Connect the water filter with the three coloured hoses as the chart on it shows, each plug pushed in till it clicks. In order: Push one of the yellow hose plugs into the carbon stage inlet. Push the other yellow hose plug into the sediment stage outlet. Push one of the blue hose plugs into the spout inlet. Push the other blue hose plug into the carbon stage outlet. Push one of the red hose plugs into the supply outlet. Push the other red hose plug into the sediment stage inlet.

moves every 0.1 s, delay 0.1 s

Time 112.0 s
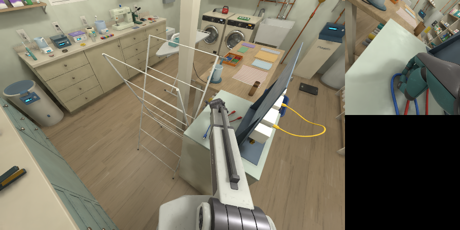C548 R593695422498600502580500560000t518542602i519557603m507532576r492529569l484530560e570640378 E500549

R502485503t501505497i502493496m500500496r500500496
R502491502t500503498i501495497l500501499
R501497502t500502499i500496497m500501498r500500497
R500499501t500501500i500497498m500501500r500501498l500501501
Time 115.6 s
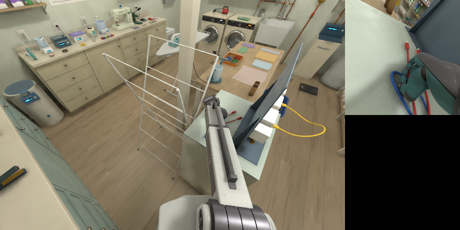C548 R594697417501600501599499510000t517540601i520555601m507532572r492528565l483531557e564642387 E500549

R502505501t501503501m500501499r500501499l500500501
R502503501t500500501i499501501m500501505r500500503l500500502
R502500500t500498502i499503502m499502510r499501505l500500508
R502497500t500493503i498508503m499503514r499502510l499501509
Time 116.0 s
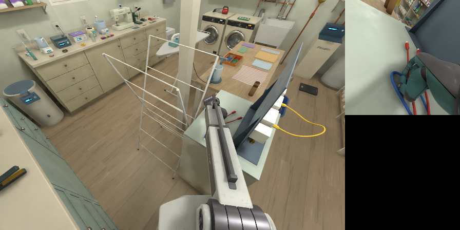C548 R594697417501600501599499510000t517540602i519556602m507533571r492529565l483531557e564642387 E500549

R500492500501499501500t500488503i498512503l499501508
R497485500503497501500m500502507r500502506l500501504
R492482498506495501500t500495500i499504500r500501504l500501506
R486484496509494502500t500500499
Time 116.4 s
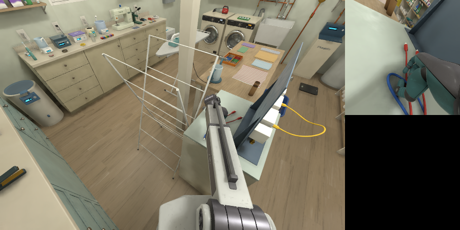C548 R593693417499600502599500512007t517529605i518567605m506536585r491531576l482531566e564639384 E500549

R482488495511493502500i500499500
R483496496510493502500
R487501497508494502500
R493502499504497501500
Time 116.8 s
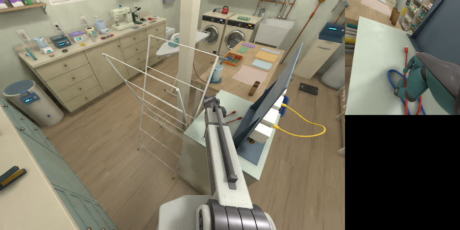C548 R586688415496599516598500522008t517529604i518567605m506536587r491531579l482532570e560635374 E500549

hold
hold
hold
hold
R498502507500501500500
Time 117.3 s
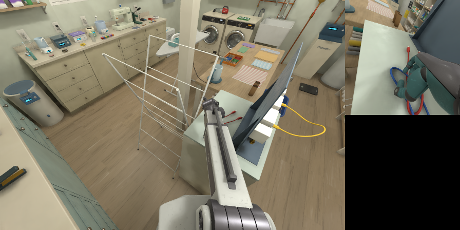C548 R585689415495598519597500524008t517529604i518567605m506536587r491531579l482532570e559636371 E500549

R496504513
R496506514500501500500
R497508511
R498512506
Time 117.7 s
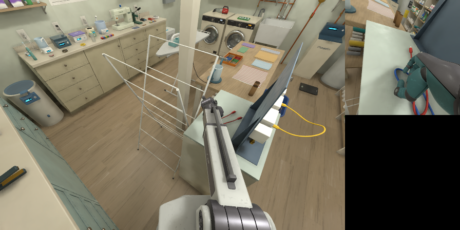C548 R583690419495598519597500523008t517529604i518567605m506536587r491531579l482532570e558637375 E500549

R500514502
R501514500
R501512500t500501500i500498500
R500508501t501500500i500499500r500500499
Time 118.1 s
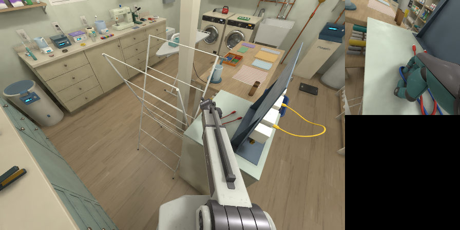C548 R583695420495598519597500523008t517529604i518567605m506536587r491531579l482532570e558642377 E500549

R500506501t501507497i501493497m500500498r500499497l501500499
Rt502517493i503484492m500498496r500499496l501500497
Rt503524488i505478486m500498496r500499496l501499496
R500500501t502521490i504482488m500498496r500499496l502499496
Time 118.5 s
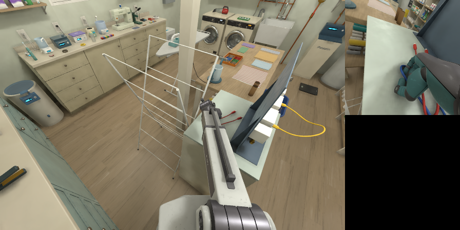C548 R583697420495598520597500523000t518536600i519559601m506535585r491531577l482532569e558643377 E500549

R501495501t502519492i503486492m500498496r500499496l502500496
R502489502m500498496r500499496l501500496
R502485502m500499496r500499496l501499496
R503482503t503514492i503487492m500499496r500499496l500499496
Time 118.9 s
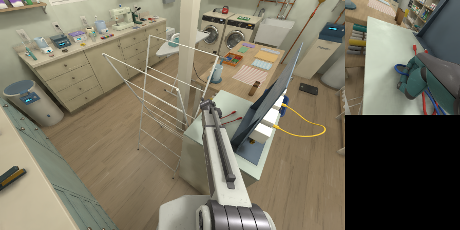C548 R583695420495598519597500523000t517542600i520554600m507533580r492530573l484531563e558641377 E500549

R503481504t502511494i502489493m500499496r500499496l500500496
R502487503t502509496i502491495m500499496r500499496
Rm500499496r500500496l500500498
Rm500500496r500500496l500501498
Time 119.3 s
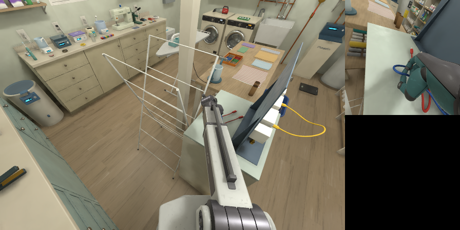C548 R584688422495598519597500523000t517542601i520555602m507532575r492528568l483531558e558636378 E500549

hold
R501499500m500501498r500500497l501500500
R503494500m500501498
R506488500499499500500
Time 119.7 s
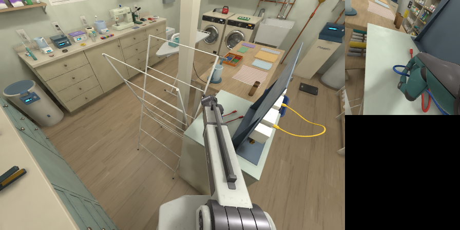C548 R584687421495598519597500523000t517542602i519555603m507532571r492528564l483531556e558635378 E500549

R509481501499498500500
R511475501499497500500
R512471502499497499500
R513469504498497499500
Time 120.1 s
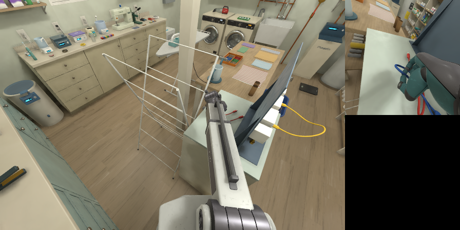C548 R587679422495598518597500526000t517542602i519555603m507533570r492528564l484531556e561629377 E500549

R514468505498497499500
R513467506498497499500
R513468507498497500500t502510495
R513468508498497500500i502490494
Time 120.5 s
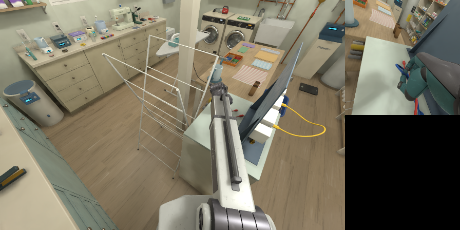C548 R593665423495599515595500530000t517542602i519555603m507533570r492528564l484531556e566617379 E500549

R513468509499497499500
R513468511499496499500
R513469512498497499500i502490493
R514469512498497499500
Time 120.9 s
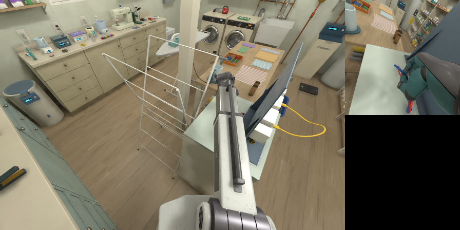C548 R598651427495599512594500535000t517542602i520555603m507533570r492528564l484531556e571606383 E500549

R514470513499497499500t502512493i502488491
R514471514499498499500t503515490i503486489
R514471516498498499500t504517489i504484487
R515471516t504518487i504483485
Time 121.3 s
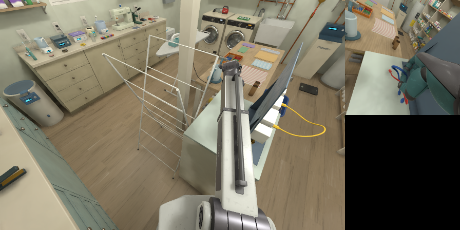C548 R604638433496599510592500538000t517544601i520554602m507533570r492528564l484531556e576594389 E500549

R515472517499499500500t504519486i504481483
R515472518499499499500t504520485i505481482
R514474519499499499500i505482483
R514476518t505520485i504482484
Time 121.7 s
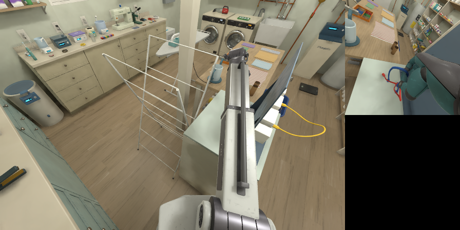C548 R610627440497600507592500540000t516545601i520552601m507533570r492528564l484531556e582583397 E500549

R513480517500499500500
R511483515
R509486512
R507490509i504481483
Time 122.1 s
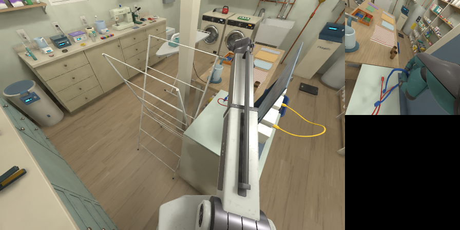C548 R615618447496600507591501541000t516545601i520552602m507533570r492528564l484531556e587575405 E500549

R504495506t505519486i504483484
Rt504515490i503486488m500499499r500500497l500501500
Rt503511494i502489492m500499498l500500499
Rt503508496i502491494m500499499
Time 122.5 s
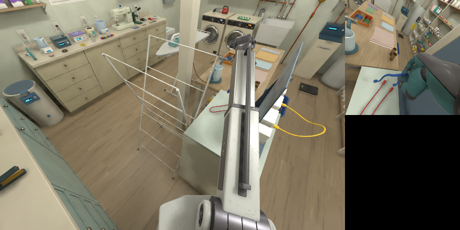C548 R616616449496600507591500541000t516545601i520552602m507532569r492528564l483531555e589573407 E500549

Rr500500499l500500501
R500500500t503509495m500501501
Rl501500502
hold
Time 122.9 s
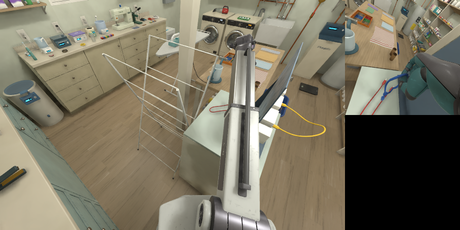C548 R616616449496600507591500541000t516545602i520553603m507532569r492528563l483531555e589573407 E500549

Rr499501500
hold
hold
Rl500500501
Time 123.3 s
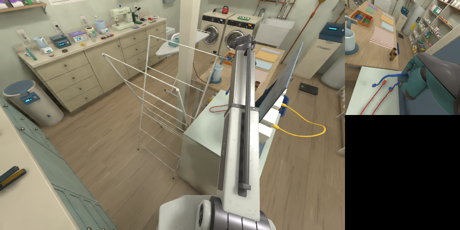C548 R616616449496600507591500541000t516545602i520553603m507533570r492529564l483531556e589573407 E500549

hold
hold
hold
hold
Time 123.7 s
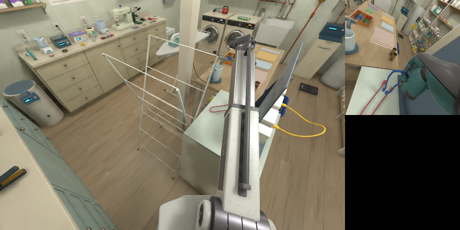C548 R616616449496600507591500541000t516545602i520553603m507533570r492529564l483531556e589573407 E500549

R496502494
R492506487
R488509479
R485512474
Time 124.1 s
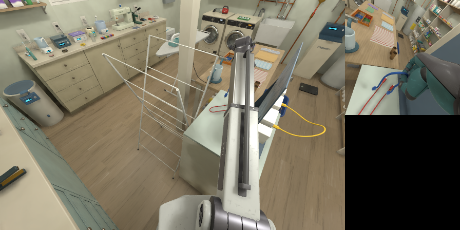C548 R614618445496600508591500541000t516545602i520553603m507533570r492529564l483531556e587574404 E500549

R483514470
R482516468
R482518468t504512493i503489491
R482519469t504514491i503487489
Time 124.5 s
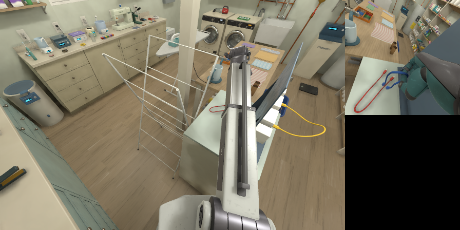C548 R607624432497600508591500541000t516545602i520553603m507533570r492529564l483531556e581580392 E500549

R481520470499501501500t505516488i504485486
R481521471498501501500t505518486i504483484
R481522472498501501500t506520484i505482482
R481522472498502501500t506521483i505481482
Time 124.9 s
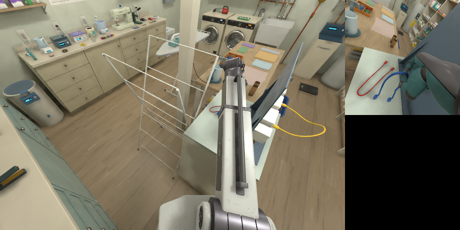C548 R599633419496600507592501540000t516545601i520553602m507533570r492529564l483531556e573587379 E500549

R480522472498503502500
R480522473497504502500t506520483
R479524474496505503500
R479524476496506503500
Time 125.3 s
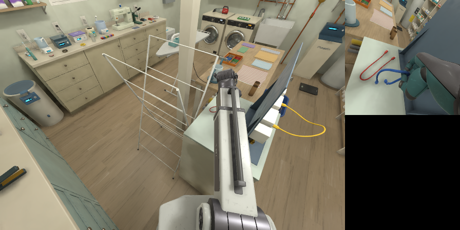C548 R590642407494600505594504535000t516545601i520553602m507533570r492529564l483531556e566595368 E500549

R479525477496507503500
R479527478496508503500
R481528478496508502500
R482529480497508502500
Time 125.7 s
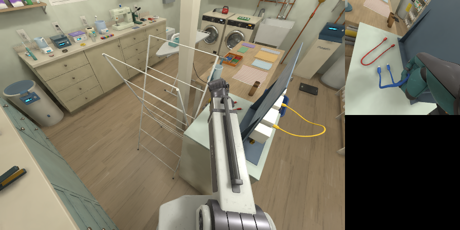C548 R581653396491600501597509525000t516545601i520553602m507533570r492529564l483531556e559603362 E500549

R482531481497509502500t506519485i505482483
R482533482496509503500t505515489i504485487m500499499r500500498l501500499
R484534484496508503500t504511493i503489491r500499497
R486535486496508502500t503510494i502490492r500500498
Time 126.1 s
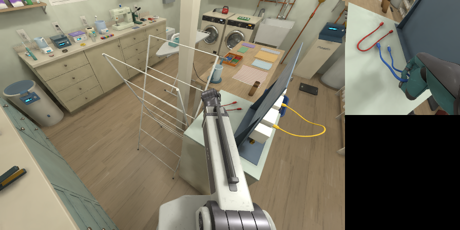C548 R573667388488599498599512512000t516545601i520553602m507532569r492529563l483531555e552613358 E500549

R488536488497507501500t503509495i502491493l501500501
R489536491497507501500m500501500
R491533493498506502500m500501501
R493528494499504501500
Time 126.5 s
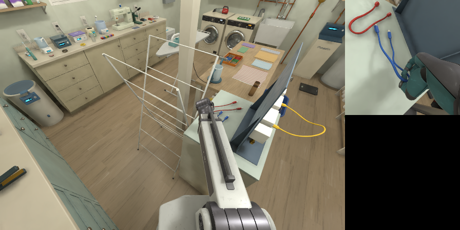C548 R568682382486599495599514501000t516545602i520553602m507532569r492529563l483531555e548625357 E500549

R496522494500503501500l500500502
R497517495500502501500r500501500
R498513497t503503497i501496496m500500504r500500503l500500503
R500509499t502499500i500499499m500501511r499501510l501499507
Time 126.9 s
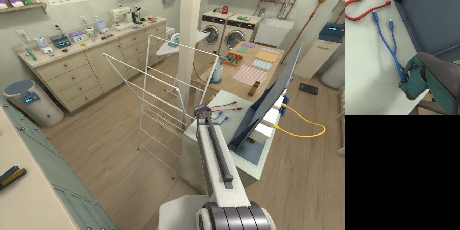C548 R566691380485599496599515497000t516545602i520553602m507533570r492529564l483531556e547633355 E500549

R503505500t502492502i499506501m500502510r499501507l500500508
R505502501t501496502i499503501m499503511r500501505l500502511
R506498501t501493503i499505501m499503508r500501503
R507495500t500492502i498507502m500501503r500501503
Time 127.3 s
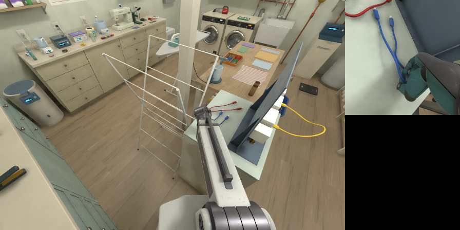C548 R567693380485599495599515497000t517539604i519557603m506535583r492530573l482531566e547635355 E500549

R506488500t500489500i498509502m500501503r499501503
R504481501t500496500i500502501r500501503l500501502
R503472501t500497499i500502500
R503470500t500495499i499505501
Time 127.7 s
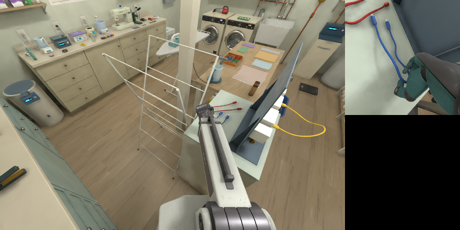C548 R569686380485599495599515497005t518530605i518563605m506536587r491532578l482532570e549630355 E500549

R503480500t499491499i498510501
Rt499489499i498512500m500501501
Rt499492499i498511500
Rt500498500i500503500
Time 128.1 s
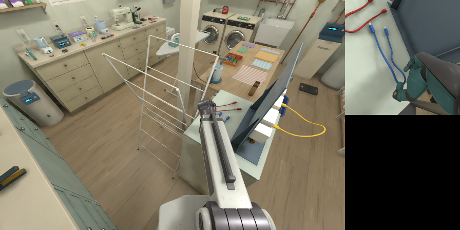C548 R569679379485599495599515497019t517522604i517574605m506537587r492532578l482533570e550624354 E500549

R500500501t499501499i500498500
Rt500501499i501496500m500500499
Rt500501500i500497500
R501500501i500499500
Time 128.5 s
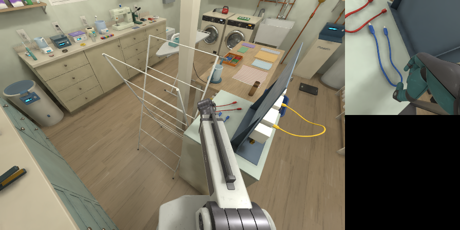C548 R569679379485599495599515497018t517522604i517574605m506537587r492532578l482533570e550624355 E500549

R506498505501503499500t500503500i500497500
R512496511503508499500t500503499i500496499m500499500r500499499
R518493517504512498500t500499500i500499500
R523491520505514497500t500501500i500499500
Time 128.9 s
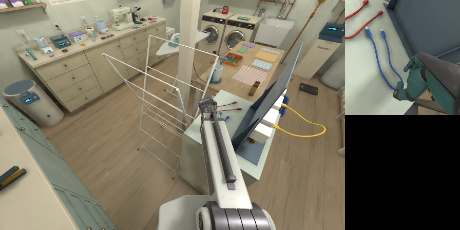C548 R572678382486599499598514490014t517525604i517571605m506536586r492531578l482533570e551623357 E500549

R526490522505515497500t500506498i501493497m500500498r500500498l501499499
R527491523506516497500t500501500i500499500m500501500r499500500l500500501
R527492524506516497500
R528492523506516497500t500498501
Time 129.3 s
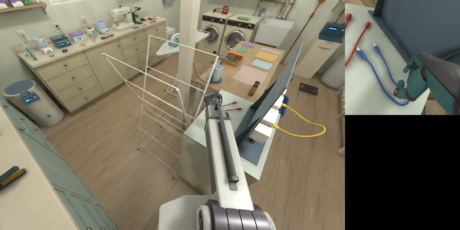C548 R583674392491599510594512469010t517527603i518568604m506536586r491531578l482532570e558621366 E500549

R527493522506516497500m500500501
R526494521506517497500l501500500
R525497521506516497500
R524502520506515497500
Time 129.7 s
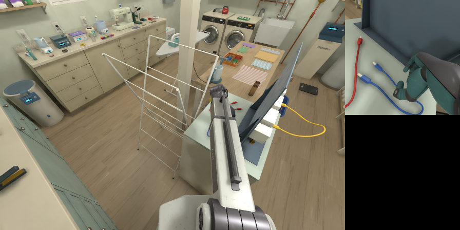C548 R595671402498598520585512448013t517526604i517570605m506537587r491531578l481532570e566619377 E500549

R520513516505513497500
R514524513504509498500
R508527509503505499500
R504525505
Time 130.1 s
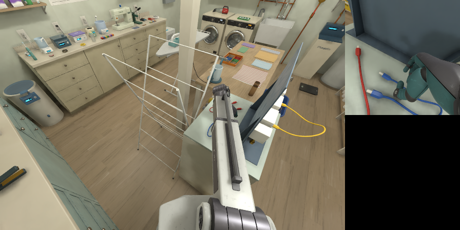C548 R602678408505596526575513436013t517526604i517570605m506537587r491531578l482532570e572624386 E500549

R502516503
hold
hold
R500500500
hold
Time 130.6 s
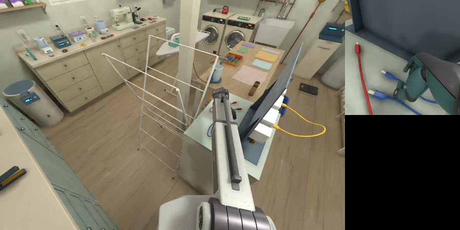C548 R603684409506596527575514435013t517526604i517570605m506537587r491531578l482532570e573630387 E500549

R502502501
R508507505
R513514508500501500500
R512518508
R509520507
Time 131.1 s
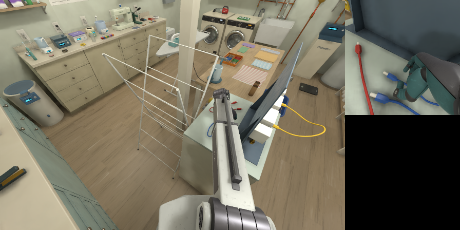C548 R606687411506596527575514435013t517526604i517570605m506537587r491531578l482532570e575632389 E500549

R505521507
R503521507
R502517505
R501513503
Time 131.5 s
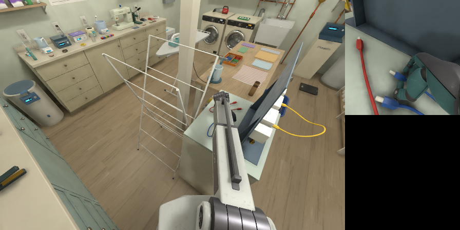C548 R608695413506596526574513434013t517526604i517570605m506537587r491531578l482532570e577640392 E500549

R500511503t501503500i500500502
Rt500503499m500500499
Rt501510496i500495501m500499496r501499496l501499498
R499508504t501516493i501489498m500498496l502499496
